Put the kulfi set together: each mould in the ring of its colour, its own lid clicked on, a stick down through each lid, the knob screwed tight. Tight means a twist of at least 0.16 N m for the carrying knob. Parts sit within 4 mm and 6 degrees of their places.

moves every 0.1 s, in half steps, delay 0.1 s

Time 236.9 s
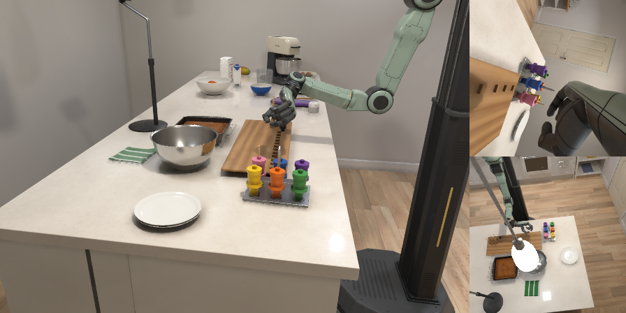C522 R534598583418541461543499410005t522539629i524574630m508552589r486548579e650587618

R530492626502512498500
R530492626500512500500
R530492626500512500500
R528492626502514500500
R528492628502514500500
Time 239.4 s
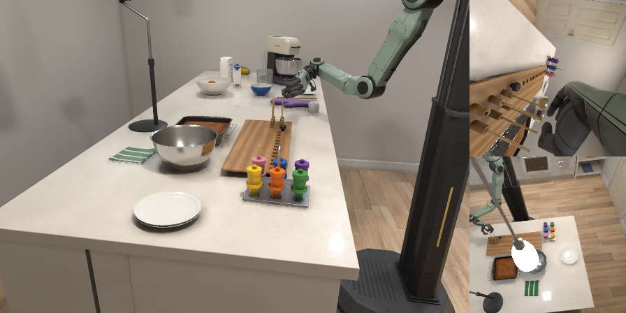C522 R559601687410542490511500401005t522539629i524574630m508552589r486548579e650580650

R500530500
R500516500
R500506500
hold
hold
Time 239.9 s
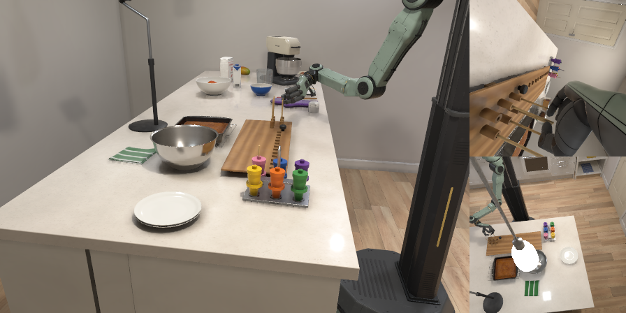C522 R559606687410542490511500401005t522539629i524574630m508552589r486548579e650581650

Rt500504500i500497500
Rt500505500i500495500
hold
Rt500503500i500495500
Rt500503500i500495500
Rt500503500i500495500
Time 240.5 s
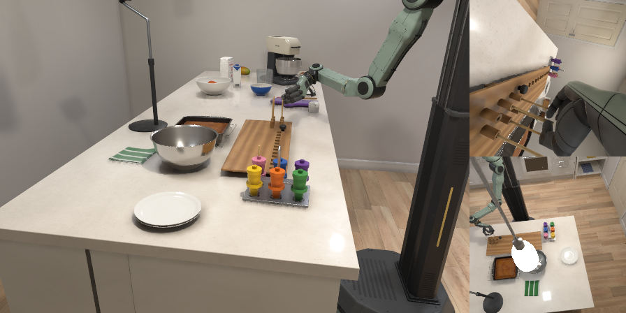C522 R559606687410542490511500401000t522544629i525567631m508552589r486548579e650581650

Rt500504500i500495500
Rt500504500i500497500
Rt500500499i500499500
Rt501505496i501494496m500500499r500500499
Rt502512493i503488492m500500496r500500496
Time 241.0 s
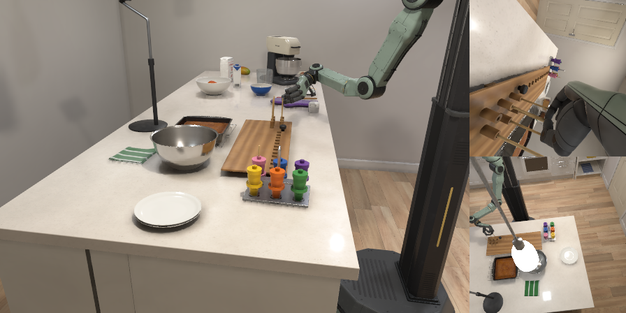C522 R559605687410542490511500401000t522547629i525564631m508552589r486548579e650581650

Rt503517490i504484489
Rm500500496r500500496
R500498500i504483489m500500496r500500497
R500494500m500500496r500500497
R500482500m500500496r500501497
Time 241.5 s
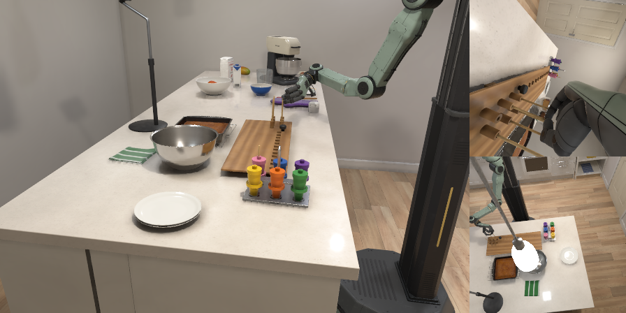C522 R559605687410542490511500401000t522547629i525564631m508552583r486548574e650581650

R500468498m500500496r500501497
R500450498
R500432500m500501497r500501497
R503426492
R512434475
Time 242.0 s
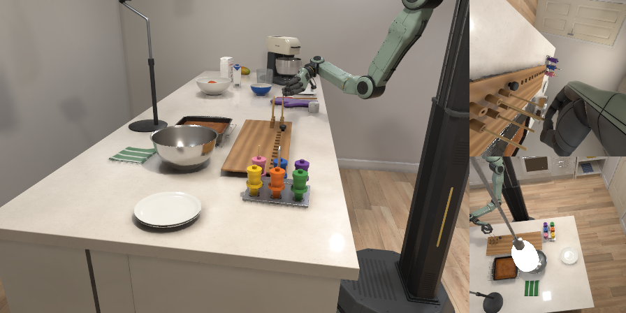C522 R559592687410542491510500401000t522547629i525563631m509553577r486550569e650580651

R520450448498498500500m500501498r500502499
R526468420498496500500
R522484398498496502500
R511494383498496502500
R498498376498494502500
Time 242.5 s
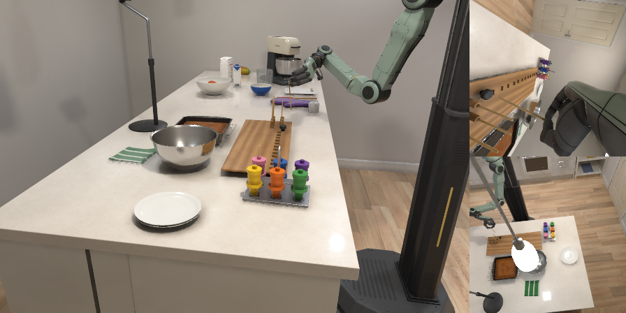C522 R564582667410542489512500401000t522547629i525563631m509554575r486552568e656586636

R484498373498494502500
R476500374498494502500
R476500374498494502500
R476498372496494502500
R477498371496494502500
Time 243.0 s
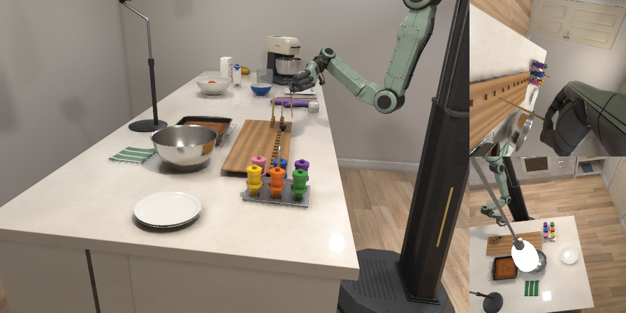C522 R558581629410542485516499401000t522547629i525563631m509554575r486552568e664589620

R478498373498494502500
R476498376498494504500
R476500378
R478500379498494502500
R478498379498494502500
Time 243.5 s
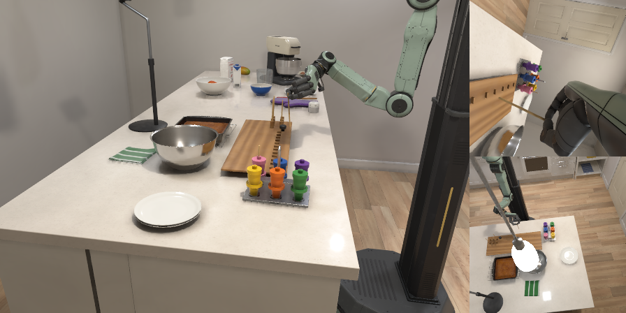C522 R552581598410540482519499402000t522547629i525563631m509554575r486552568e670590615

R476498380498494502500
R476500378498494502500
R476500376496494502500
R476498374496494502500
R476498372498494502500
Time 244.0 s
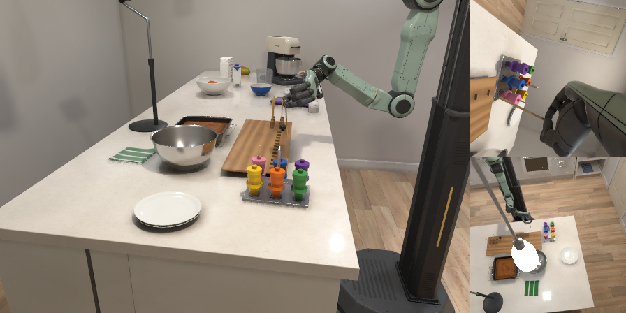C522 R545580565411539478523498403000t522547629i525563631m509554575r486552568e664589613

R476498376498494502500
R479500387498494500500
R482500405
R489500437500496502500
R495500464
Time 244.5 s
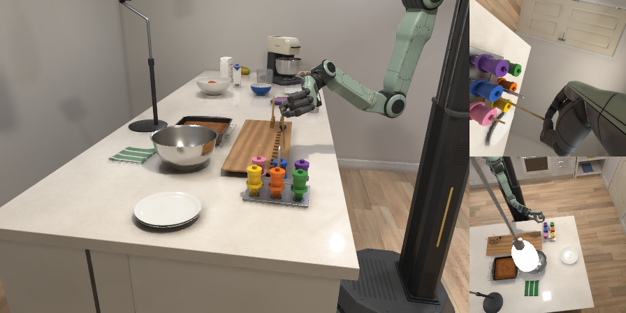C522 R539579535411538475526497403000t522547629i525563631m509554575r486552568e653588606

R497500486
R498500496498498500500
R500500500
hold
R500502500
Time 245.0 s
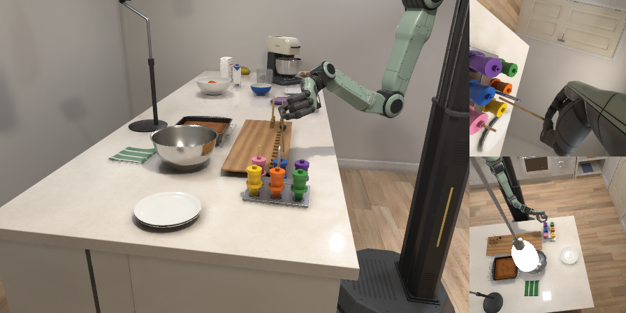C522 R539579532411538473528497404000t522547629i525563631m509554575r486552568e653588606

R502506500500500504500
R502512500500500506500
R504518500501500510500
R504520500501500512500
R504516500503500508500
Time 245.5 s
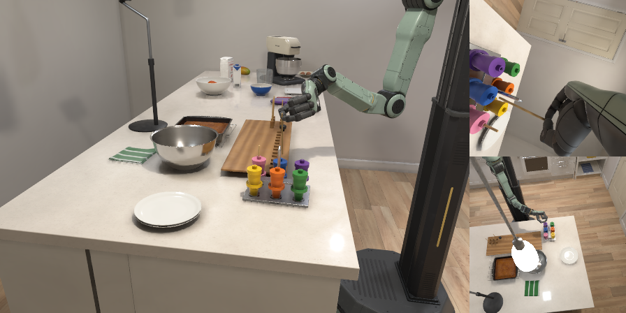C522 R539582532409532474528499404000t522547629i525563631m509554575r486552568e656588607

R502512500500500504500
R500512500
R500514500
R500510500
R500508500
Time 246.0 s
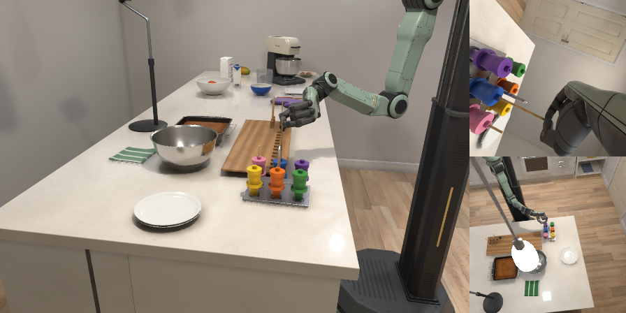C522 R540586532408530474528500404000t522547629i525563631m509554575r486552568e658589608

hold
hold
R500502500
R500504500
R502508500
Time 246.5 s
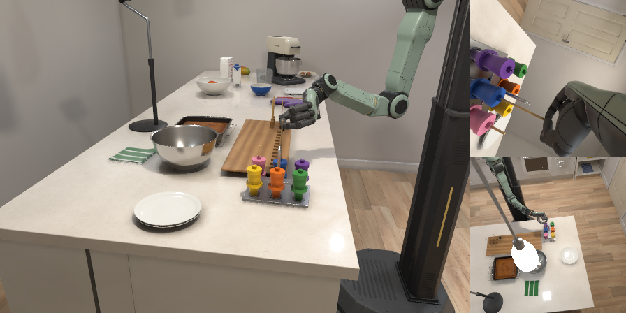C522 R540587532408530474528500404000t522547629i525563631m509554575r486552568e658589608

R502512500
R500510500
R500506500
hold
hold
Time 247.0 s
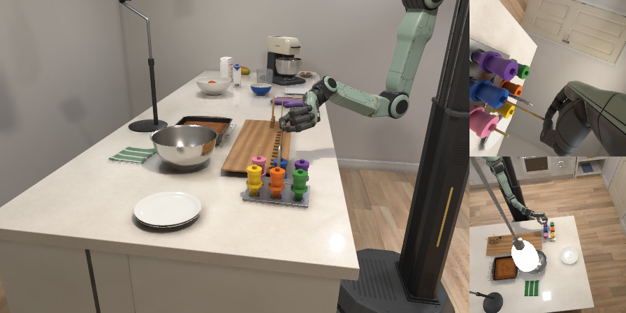C522 R540589531408530474528500404000t522547629i525563631m509554575r486552568e659589608

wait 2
R498510502
R498526502
R500546500
R502560500
R502564500
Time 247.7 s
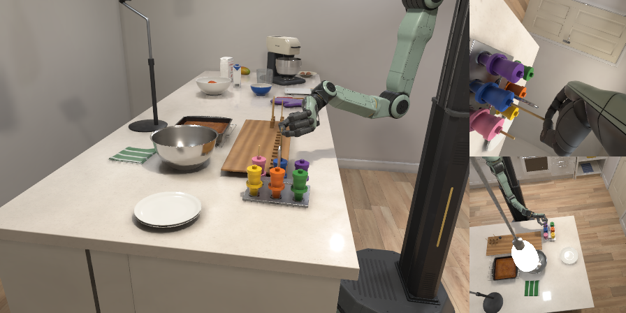C522 R540596532408530474528500404000t522547629i525563631m509554575r486552568e660589609

R500560500
R500548500
R500534500
R502522500
R502512502t502513493i503487491
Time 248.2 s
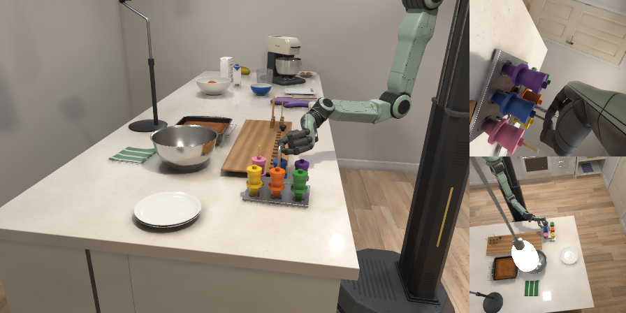C522 R540610532408530474528500404000t522547629i525563631m509554575r486552568e661589609

R500506500t501504498i501495497
R500506500t500499500i500501500
hold
R500504500t500499500i500501500
Rt500498500i500501500
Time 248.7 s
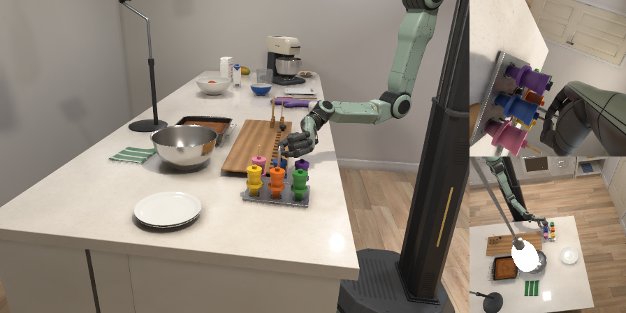C522 R540611532408530474528500404000t522546629i525564631m509554575r486552568e661589609

Rt500496500i499505500m500499505r500498504
Rt500493500i499508500m500498508r500499506
Ri499508500m499499510r500499506
Rt500497500m499500507r500499506
Rm500500503r500498505
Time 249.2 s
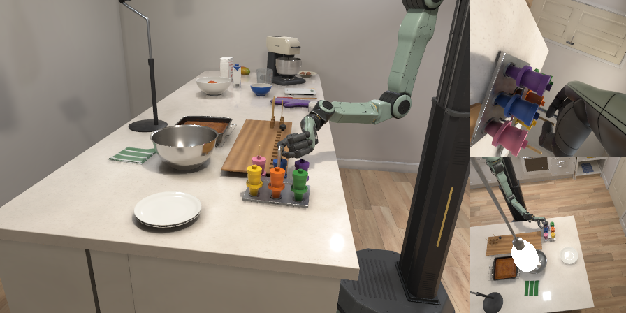C522 R540610532408530474528500404004t522539629i524573631m508552584r486550574e661589609

Rm500500503r500498505
hold
Rm500500503
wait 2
R500494500
R500486502
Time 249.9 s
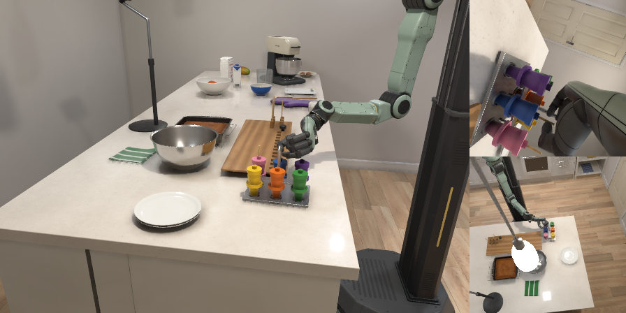C522 R540610532408530474528500404005t522539629i524574631m508552589r486548580e661589609

R500474506
R501468516502502500500
R505468540502506500500
R509472565500510498500
R512480593498512498500
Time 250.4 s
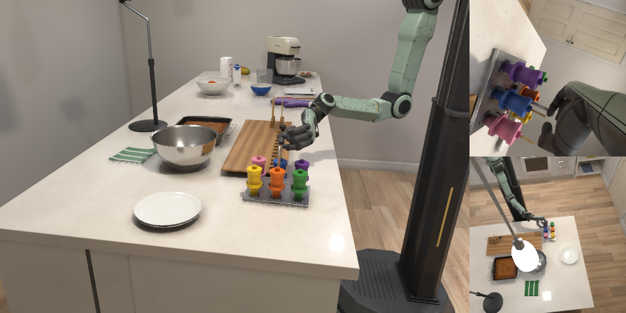C522 R540603538408531477525501403005t522539629i524574631m508552589r486548580e665590611

R513490611500516498500
R514496619500518496500
R514496621500518496500
R514496623500518498500
R514496623500520498500
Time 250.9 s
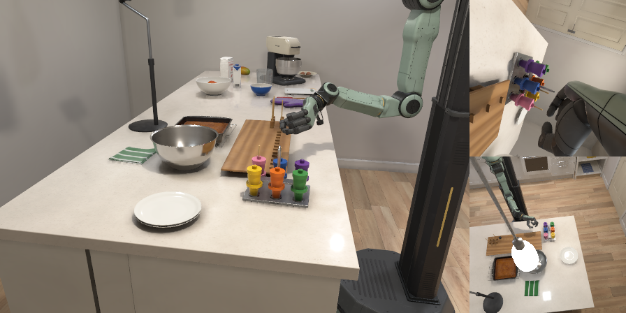C522 R545600573406533491510499400005t522539629i524574631m508552589r486548580e678590614

R514496621500520496500
R514498621502518496500t500499500
R512498623502520496500
R512496623502520498500
R512496623502520498500
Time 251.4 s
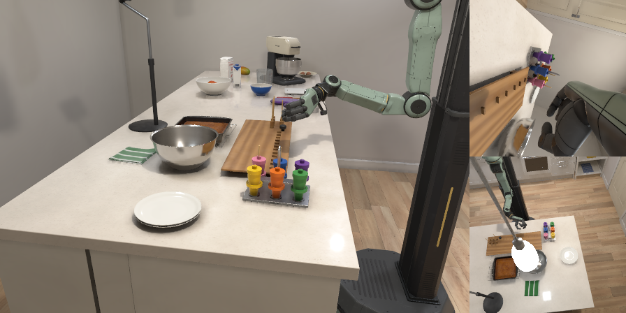C522 R549599604407536504495499400006t522538629i524574631m508552589r486548580e683589610

R512496623500520496500
R512496623500520496500
R512496623502520496500
R512496623502520496500
R512496623500520496500
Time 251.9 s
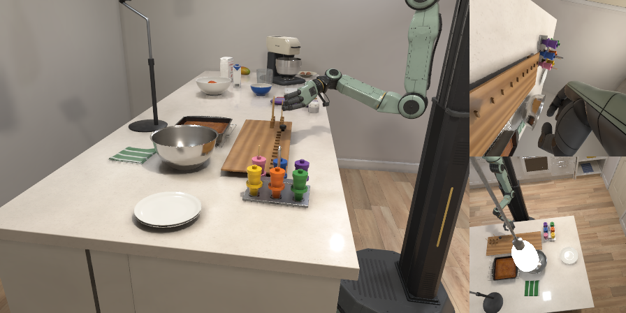C522 R553598638410539519479499402006t522538629i524574631m508552589r486548580e677590610

R512496623500518496500
R512496621502518496500
R511496613502518496500
R510498598500516496500
R508498568500512498500
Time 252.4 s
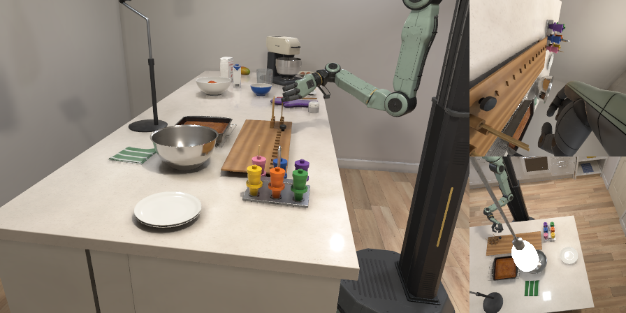C522 R557597670415541532464499407006t522538629i524574631m508552589r486548580e668590619

R503498540502508498500
R501498518
hold
hold
R500506500
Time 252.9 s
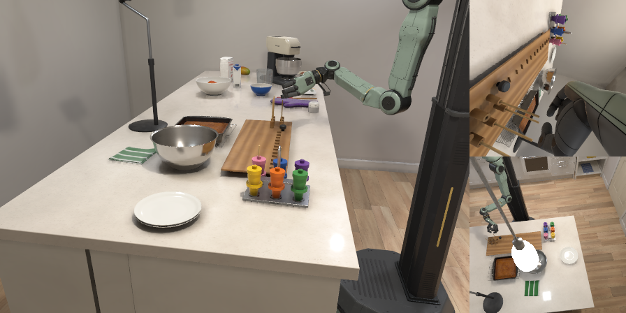C522 R558597678417542536460500408006t522538629i524574631m508552589r486548580e667589621

R500514500
R498524498
R498530498500502500500
R500528498
R502524500
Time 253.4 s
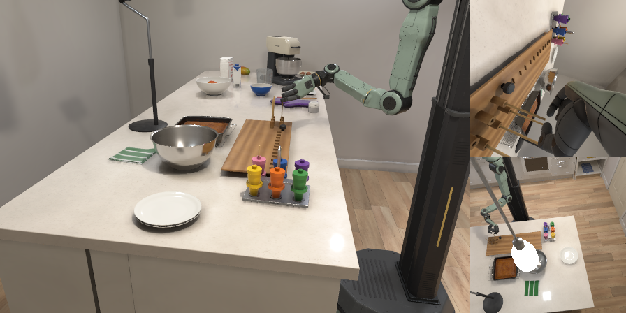C522 R557603678417542537459500409006t522538629i524574631m508552589r486548580e668590620

R500516500
R500510500
hold
hold
Rt500502500i500497500
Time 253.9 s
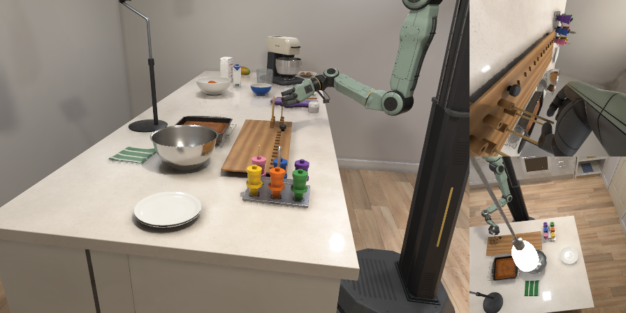C522 R557606678417542537459500409006t522538629i524574631m508552589r486548580e668590619

Rt501505500i501494500
hold
Rt500504500i501494500
Rt500503500i501494500
Rt499503500
Rt500504499i500497499
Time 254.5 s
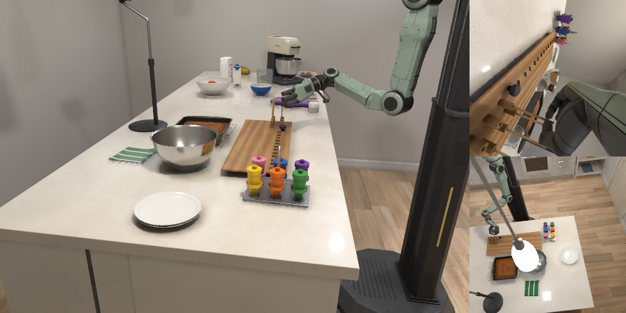C522 R557606678417542537459500409000t522544629i525565631m508552589r486548580e668590619

Rt500504499
Rt500500499i500499499
Rt501506497i501492496m500500498r500500498
Rt502512493i503487492m500500496r500500496
Rt503517490i504483489
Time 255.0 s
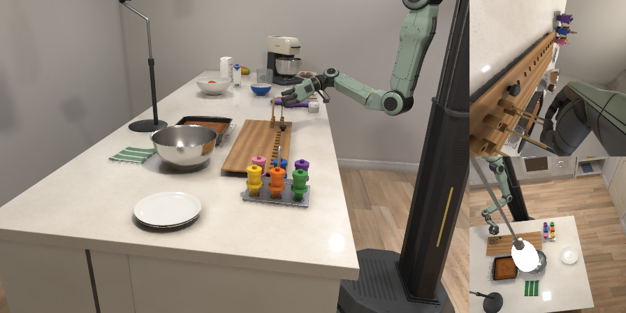C522 R557606678417542537459500409000t522546629i525563631m508552587r486548578e668590619

Rm500500496r500500496
Rm500500496r500500497
R500496500m500500496r500500497
R500490500m500500496r500501497
R500474500
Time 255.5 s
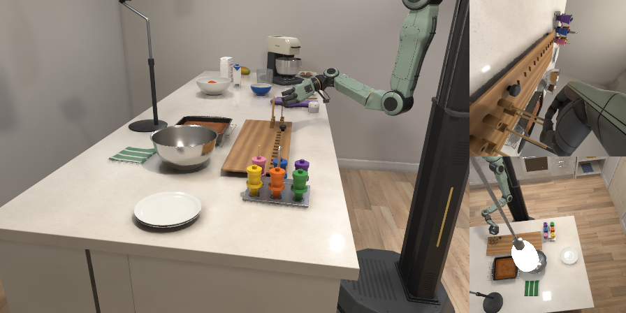C522 R557605678417542537459500409000t522545629i525563631m508552582r486548573e668590619

R500458500t502518490m500500496r500501497
R500438500
R500424496500498500500m500501497r500501497
R500428478500494500500
R500442456500490500500
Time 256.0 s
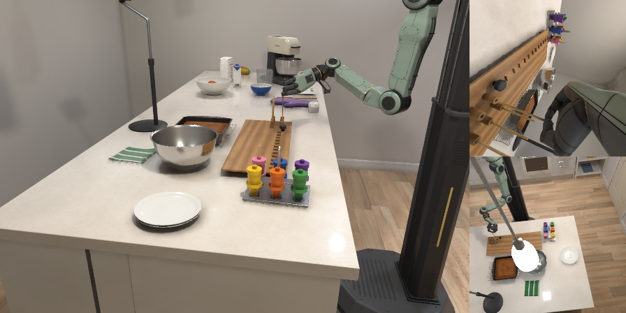C522 R557590677417542536460500408000t522546629i525563631m508553577r486550569e666589622

R500462424498484502500i504483488m500501499r500502499
R500478398498480502500
R500490382498476502500
R502496373500472502500
R501500369500472502500
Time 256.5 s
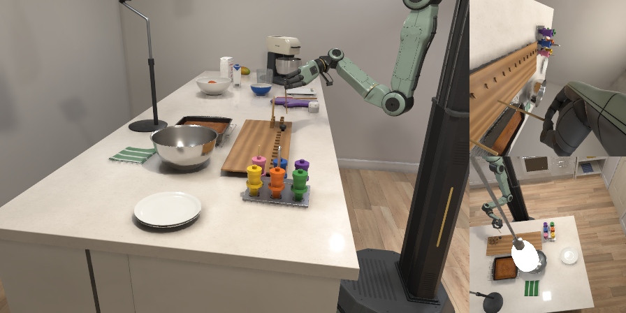C522 R557582647411542519479500402000t522546629i525563631m508554576r486552567e671590615

R499500370498472502500
R499498370496470502500
R502498371498470502500
R502498371498472502500
R499500370498472502500
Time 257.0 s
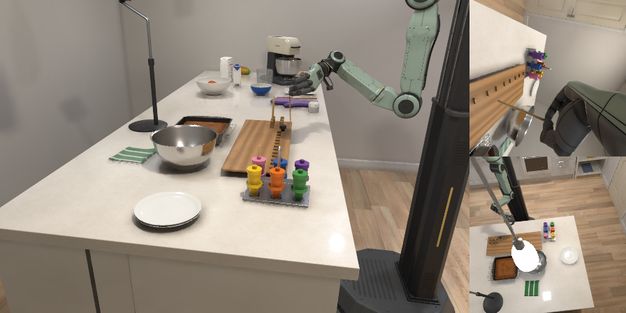C522 R557581614409541499501499400000t522546629i525563631m508554576r486552567e677590612

R499498370498470502500
R499498370498470500500
R497498370496470500500
R497498370496470502500
R499500370498470502500
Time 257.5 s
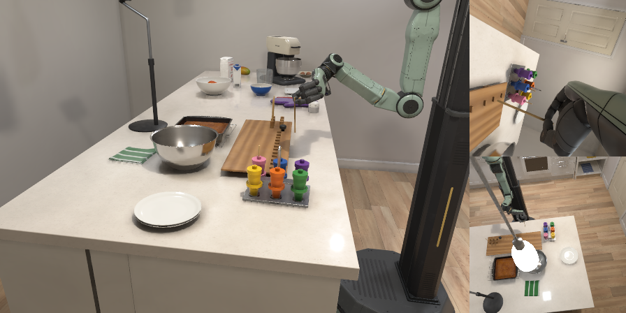C522 R557580578412540475526498404000t522546629i525563631m508554576r486552567e674590614

R497498370498472502500
R497498370498472500500
R498498372498472500500
R498498382498472502500
R498498398496476502500
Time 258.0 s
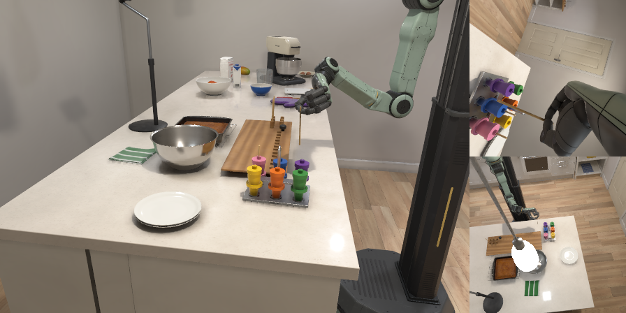C522 R557580541420539454549498413000t522546629i525563631m508554576r486552567e660589611

R498498430498484500500
R499500460498490500500
R501500482498494500500
hold
hold
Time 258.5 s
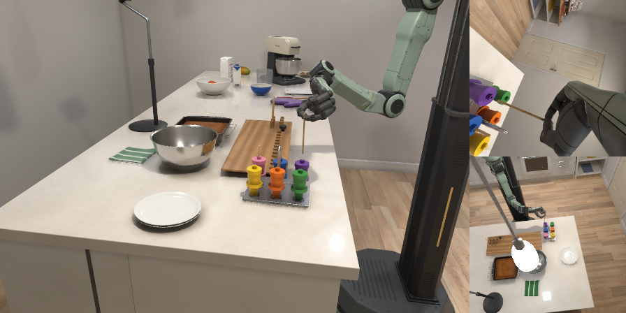C522 R557579527425538445558498419000t522546629i525563631m508554576r486552567e654588608

hold
R500506500
R502510500498500502500
R504516502496500504500
R504518502495500506500
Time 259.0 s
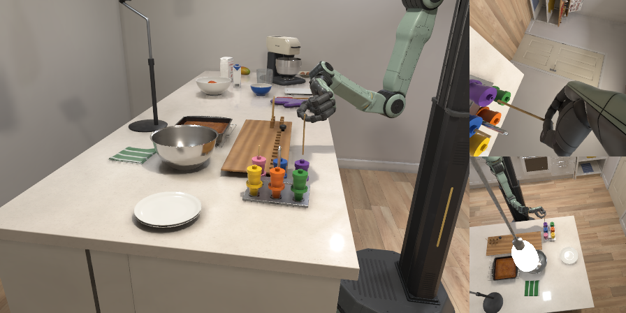C522 R557581527425537445559497419000t522546629i525563631m508554576r486552567e656588608

R502514502
R502512502498498502500
R500512500
R498512500
R500510500
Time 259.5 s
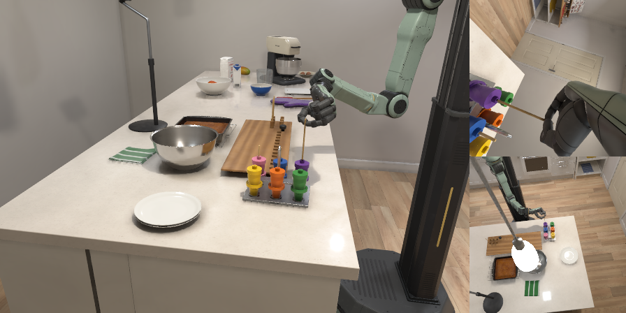C522 R557585527425533443559497420000t522546629i525563631m508554576r486552567e658589609

R500508500
hold
hold
hold
R500512500
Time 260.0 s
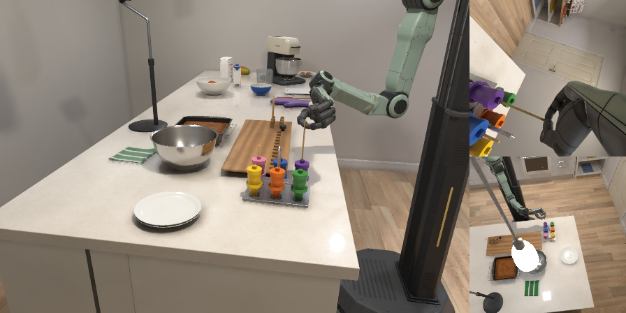C522 R557586527425533443559497420000t522546629i525563631m508554576r486552567e659589609

R500528500
R502548500
R500564500
R500572502
R500570502
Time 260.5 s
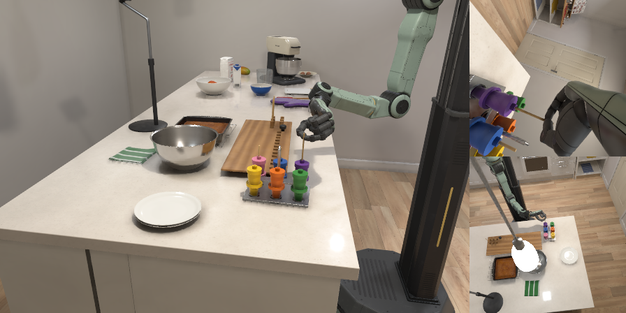C522 R557600527425533443559497420000t522546629i525563631m508554576r486552567e661589610

R502556500
R502540500
R500524500
R500514500t501513492i503487491
Rt500505498i501495498
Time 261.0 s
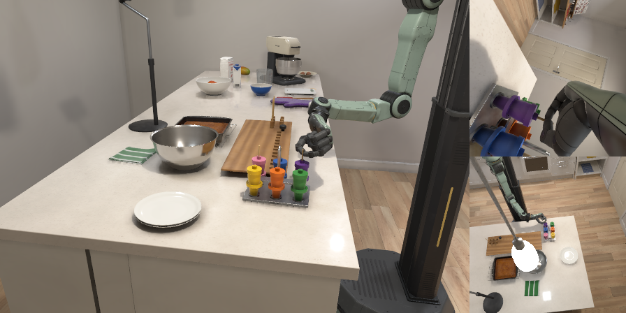C522 R557610527425533443559497420000t522546629i525563631m508554576r486552567e662589610

Rt500499500i500500501
Ri500501500
Rt501499500
Rt501498500i500502500m500500501r500500501
Rt500495500i499507500m500499506r500498505
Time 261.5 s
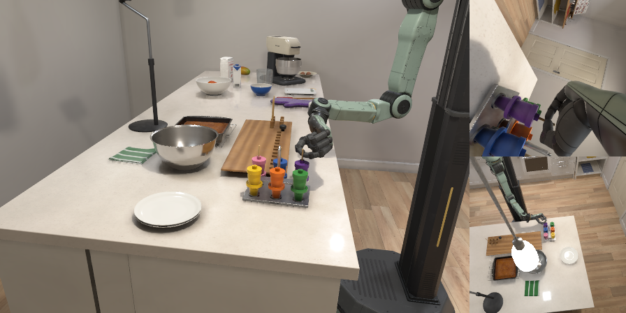C522 R557611527425533443559497420000t522545629i525564632m508554576r486552567e662589610

Rt500492499i499509499m500499507r500499506
Rt500495500i499508499m500500507r500499506
Rt500498500m500500507r500499506
Rm500499506r500498505
Rt500501500m500499505r500498504
